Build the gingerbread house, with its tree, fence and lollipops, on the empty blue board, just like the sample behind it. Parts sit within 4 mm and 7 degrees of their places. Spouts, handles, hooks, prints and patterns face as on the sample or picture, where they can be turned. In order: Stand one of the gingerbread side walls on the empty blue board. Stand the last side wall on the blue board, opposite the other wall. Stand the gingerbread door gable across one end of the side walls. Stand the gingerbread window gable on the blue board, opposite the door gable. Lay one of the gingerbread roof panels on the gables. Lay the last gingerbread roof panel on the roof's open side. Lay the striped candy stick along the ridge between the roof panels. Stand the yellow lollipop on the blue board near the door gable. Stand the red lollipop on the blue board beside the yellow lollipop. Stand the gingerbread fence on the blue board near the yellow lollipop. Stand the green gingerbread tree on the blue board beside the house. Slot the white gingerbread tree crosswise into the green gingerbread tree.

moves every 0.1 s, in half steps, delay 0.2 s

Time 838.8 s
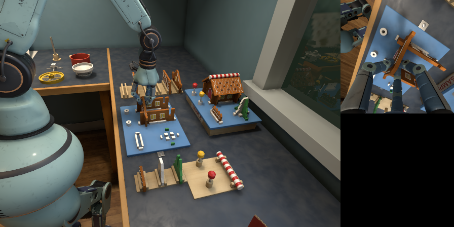C536 R479610422491600498596509527004t500485646i506504646m494504646e430481408

Rt500488501i516509502m483509502
R500498500t500492501i512506502
R500486500t500498500i505503500m495503500
R500470502i502501500
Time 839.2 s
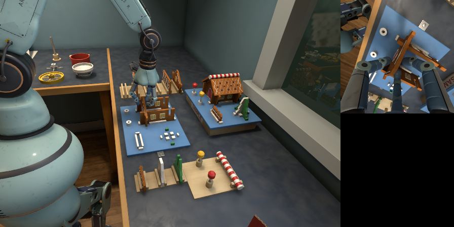C536 R479610422491600498596509527035t500473647i521513647m478513647e431481408

R506448513
R514434531
R531446561
R546466590m501500500
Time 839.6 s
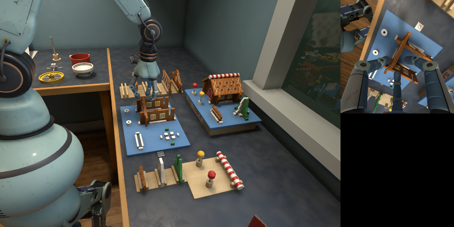C536 R481600426492600498596509527038t500473647i523513647m477514646e425478407

R554486604
R555496608
R553502608
R553506608
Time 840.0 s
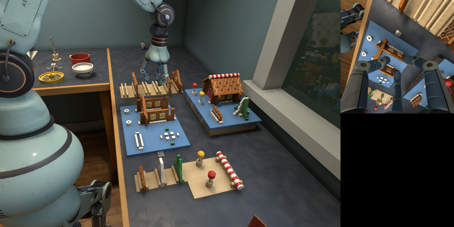C536 R491596447491600497596509527037t500473647i523513647m477514646e432484415

R555510608
R555512608
R555512608
R554514604
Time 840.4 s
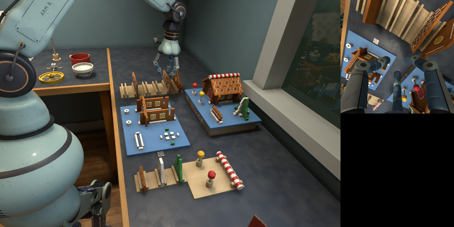C536 R503597470491600497596509527037t500473647i523513647m477514646e443498426

R547516594
R542518581
R528518556
R516516532
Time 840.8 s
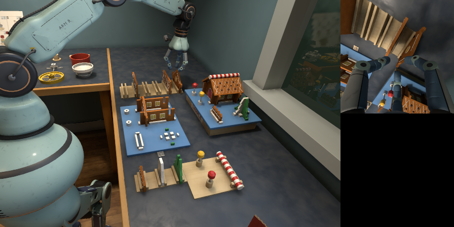C536 R513600491491600497596509527037t500473647i523513647m477514646e453520437

R508508514
hold
R502500500
hold
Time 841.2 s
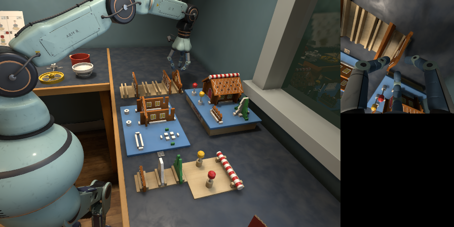C536 R515603495491600498596509527037t500473647i523513647m477514646e456528439

hold
R500508500t500505500i495497500m503498500
R500518500
R500532500t500505500m503498500
R500542500t500505500i495497500m503498501
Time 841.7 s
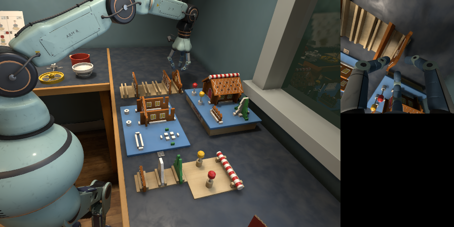C536 R515604495492600498596509527033t500476647i521512647m478513646e456528439

R500538500t500505500i495497500m503498500
R500524500t500505500i495497500m504497500
R500510500t500505500i495497500m505497500
Rt500505500i495497500
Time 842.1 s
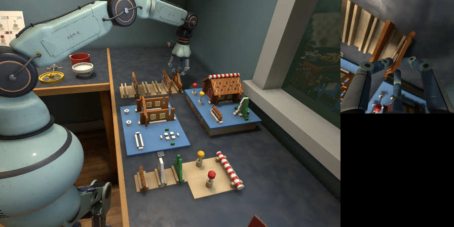C536 R515611495491600498596509527022t500482647i516509647m482511647e457531440

Rt500505500i495497500m504497500
Rt500500499i495497500m505497500
Ri499499499m505497500
Rt500500499m505497499
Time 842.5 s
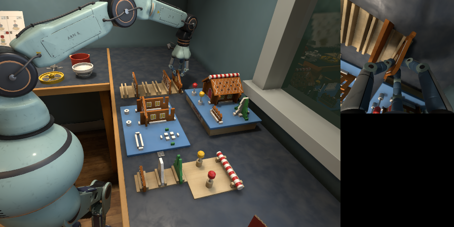C536 R515612495492600498596509527013t500486647i511507648m486508647e457531440

Rm506497500
R500500500t500501500m505497500
Rm505496500
Rt500504498i497497498m504496497
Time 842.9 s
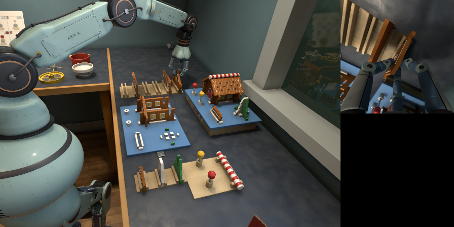C536 R515612495492600498596509527010t500484647i510507647m491506648e457531440

Rt500509496i490494495m510493493
Rt500514493i485491491m515490488
R500498500t500514493i485491490m515490488
R500484500t500514493
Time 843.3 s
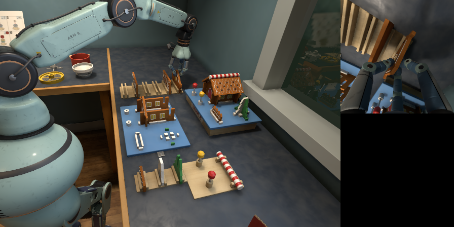C536 R515612495492600498596509527004t500485647i507505645m495505646e457531440

R500466498m514490490
R496436487i487492492
R493414470
R487412439
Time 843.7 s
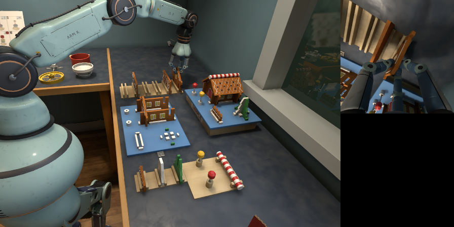C536 R515605494492600498596509527003t500486646i507505645m495505646e456527439

R481432407498502500500
R477456388m514490489
R476478379
R477494375
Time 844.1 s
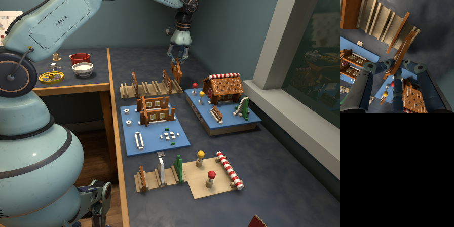C536 R512590476492600498596508526003t500486646i507505645m495505646e448504428

R477504375
R477508374
R477512375m514490490
R480514392
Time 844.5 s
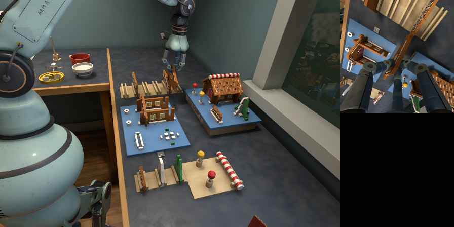C536 R507590449492600498596508526003t500486646i507505645m495505646e440489415

R484514415
R490512447
R495512475
R500508492
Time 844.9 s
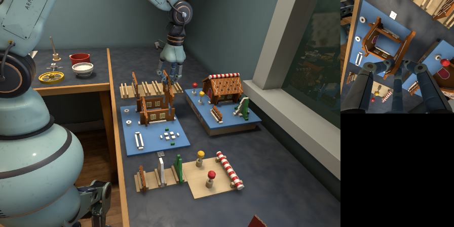C536 R503593430492600498596508526003t500486646i507505645m495505646e437484408

R500502498
hold
R500500500
hold
hold
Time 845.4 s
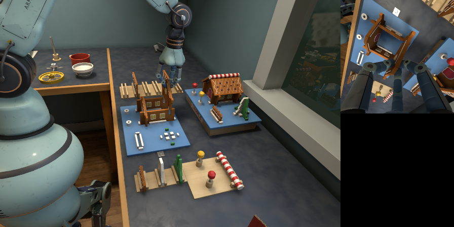C536 R503594429492600497596509526003t500486646i507505645m495505646e437484408

R502502500502498500500
R502506498
R502514498502500500500
R502522500
R500530500
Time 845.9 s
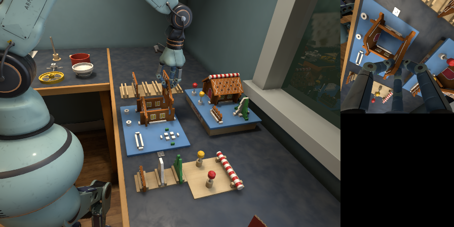C536 R503595429492600498596508527003t500486646i507505645m495505646e438485408

R500534500
R500536500
R500536500
R500534500
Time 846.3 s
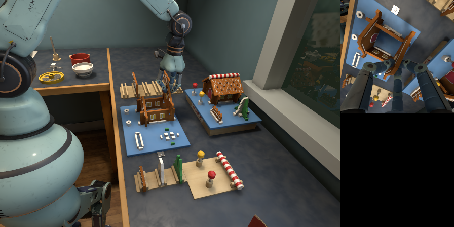C536 R503601429491600499596509526003t500486646i507505645m495505646e441487410

R500530500
R500522500
R500514500
R500508500
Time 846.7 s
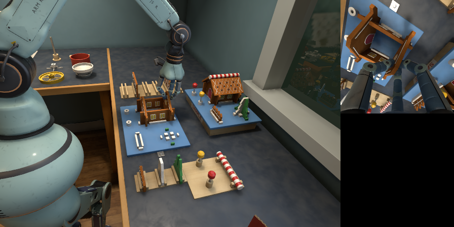C536 R503608429491600499596509527003t500486646i507505645m495505646e444490411

R500506500
hold
hold
hold
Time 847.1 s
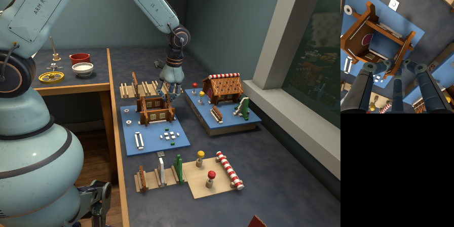C536 R503610429492600499596508527003t500486646i507505645m495505646e445490411

R500500500t500507497i493496496m508495495
R500502500t500501500i499500500m501500500
Rt500498500i502501500m498501500
Rt500496500i504502500m496502500
Rt500490499i510505500m487506499
R500500500t500485499i513507501m484508500
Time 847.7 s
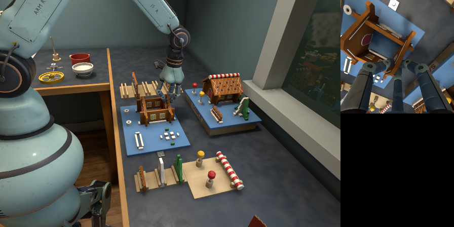C536 R503610429492600499596508527008t500483647i508506645m493506646e445490411

R500488500t500491500i512506501
R498472502t500498500m492504501
R490448510
R481434525m499500500
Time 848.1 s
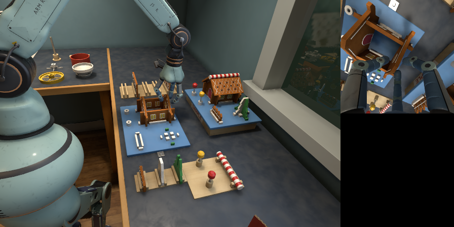C536 R503608429492600499596509526036t500472646i521513646m478513646e443489411

R458450551
R438476578
R427496592
R427510594
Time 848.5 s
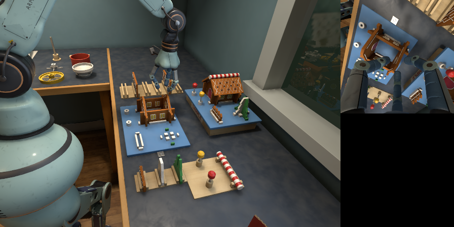C536 R495598440492600499596508527037t500473646i522513646m478513646e434484412

R427518592
R428522590500500502500
R428524588
R430526589500500500500
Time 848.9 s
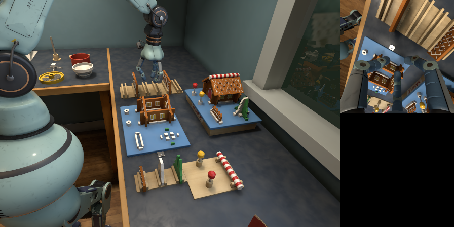C536 R479601460492600497596508527037t500473646i522513646m478513646e428485420

R438526580
R447524565
R463522544
R481518525
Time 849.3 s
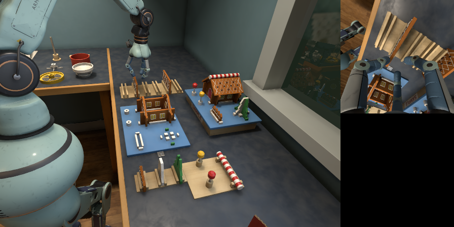C536 R465606477492600497596508526037t500473646i522513646m478513646e424488428

R494510511
hold
R500500500
hold
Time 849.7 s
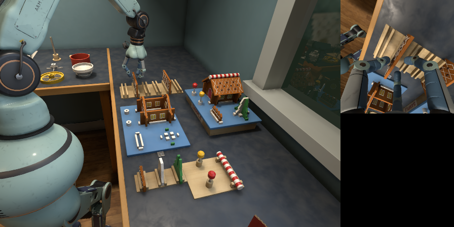C536 R462609480492600497596508526037t500473646i522513646m478513646e424490430

R500502500t500504500i497498500m504497500
R500510498
R500518498t500504500i497498500
R500522500t500504500i496498500m504498500
R500522500t500504500m504498500
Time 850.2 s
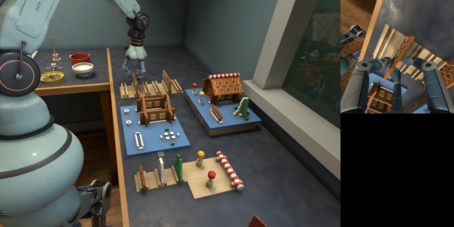C536 R462611480492600497596509527029t500477646i520512646m481511646e425491431

R500514500t500504500i496498500m504498500
Rt500504500i496498500m504497500
Rt500504500i496498500m504497500
Rt500504500i496498500m504497500
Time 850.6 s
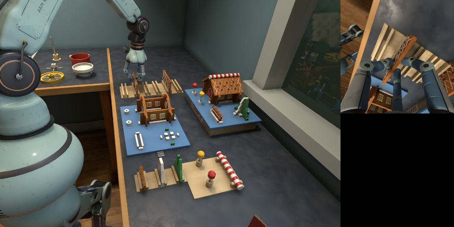C536 R462614480492600497596509527020t500482646i516509646m485509647e426492432

Rt500504500i496498500m504498500
Rt500504500i496497500m505498500
Rt500499500i496497500m500500499
Ri496497500
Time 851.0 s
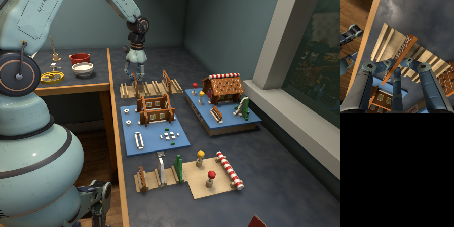C536 R462614480492600497596508527012t500485647i512508647m489507647e426492432

Ri495497500
Ri495497500
Ri495496500m499500501
Rt500504499i496497497m503498499
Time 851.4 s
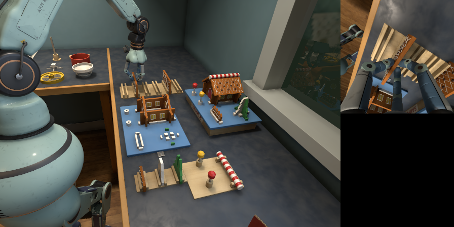C536 R462614480492600497596508527011t500483647i508506648m488507646e426492432

Rt500509496i491494493m509495495
Rt500513493i486491488m515492491
R500498500t500513493i486490489m513492492
R500486500
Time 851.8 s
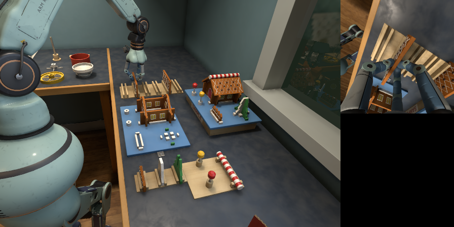C536 R462614480492600497596508527005t500485646i504505645m492505644e426492432

R500468500
R500436500500498502500
R501410494498494502500
R511402474490474498500
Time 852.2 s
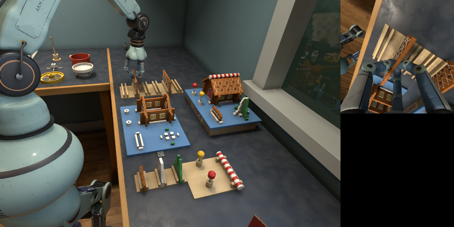C536 R462606480492600497596509527004t500486646i504505645m492505644e424489429

R522414451483454495500
R533444431478438496500
R540476416476432499500
R544492411471430505500
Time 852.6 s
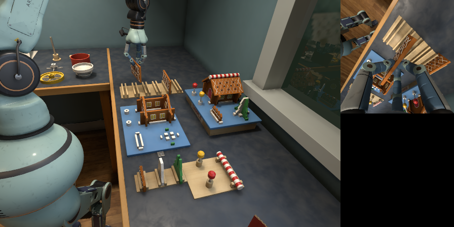C536 R467589470497599486584510554004t500486646i504505645m492505644e419482422

R544496409468428506500
R544496407468428510500
R542496406467430514500
R544498411464434516500
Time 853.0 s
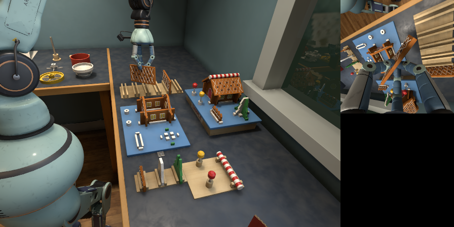C536 R477587450505594466545529585004t500486646i504505645m492505644e420482419

R544500407462434519500
R544508409463440522500
R542522410467448522500
R531546435477464516500
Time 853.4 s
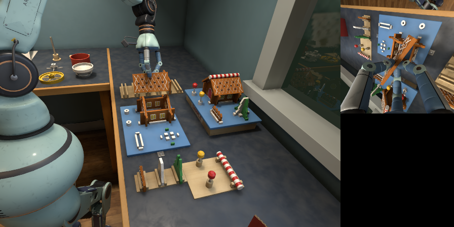C536 R486587430513584447497553585004t500486646i504505645m492505644e423482418

R520564461486480508500
R508556481
R503534494
R500514498
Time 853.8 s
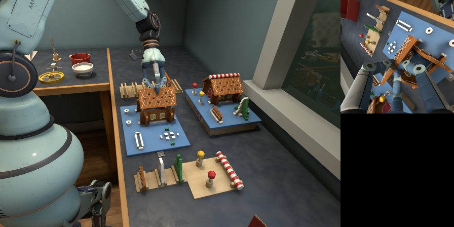C536 R491597420516579441479561576004t500486646i504505645m492505644e430486421

hold
hold
hold
R498504502500498502500
R498506502500496502500
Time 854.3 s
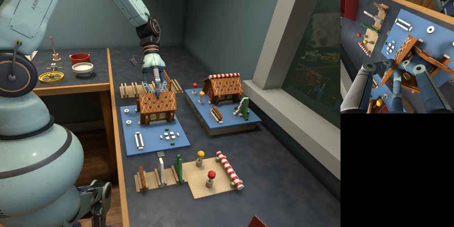C536 R491599419516579441479562576004t500486646i504505645m492505644e430487421

R498510502500496502500
R500512502
R500512500
R500508500
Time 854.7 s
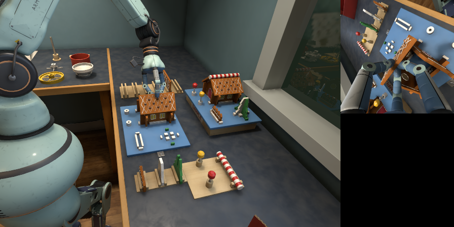C536 R491601420517579441476561575004t500486646i504505645m492505644e431488422

R500506500
hold
hold
R500500500
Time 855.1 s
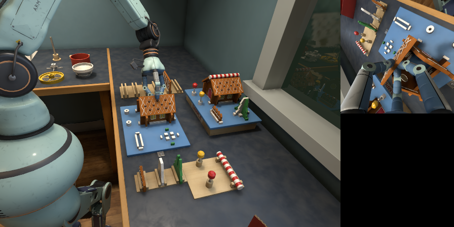C536 R491603420517579441477561575004t500486646i504505645m492505644e432488423

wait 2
Rt500506498i493495496m506496497
Rt500499500i499500500m501500500
Rt500498500i502501500m498501500
Rt500496500i504502500m496502500
Rt500490500i514507500m490505501
Rt500487500i518509500m488507501
Rt500493500i515507500m489506501
